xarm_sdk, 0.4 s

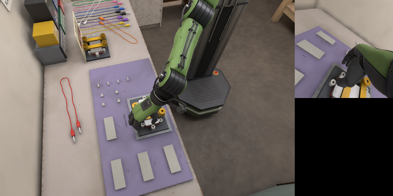R 531 -648 79, 6 4 -100, 8 -100 -3, 46, tips 15 16 124, 20 77 126, 4 77 125, -13 78 122. Base. Camera 789 -711 728, -49 13 -86, 25 97 1
arm.set_servo_cartesian([531.2, -648.5, 78.5, -178.0, -3.7, 4.4])
arm.set_gripper_position(408)
arm.move_thumb(14.6, 16.2, 124.3)
arm.move_index(20.4, 77.3, 125.6)
arm.move_middle(3.8, 77.4, 125.4)
arm.move_ring(-12.7, 78.0, 121.5)
base.move(0.0, 0.0, 0.0)

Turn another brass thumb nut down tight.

arm.set_servo_cartesian([492.6, -648.8, 75.1, -181.2, 1.0, 3.5])
arm.set_gripper_position(406)
arm.move_thumb(15.1, 16.3, 124.4)
arm.move_index(20.1, 76.3, 124.8)
arm.move_middle(3.8, 77.1, 125.5)
arm.move_ring(-12.6, 77.2, 121.4)
base.move(0.1, 0.0, 0.0)
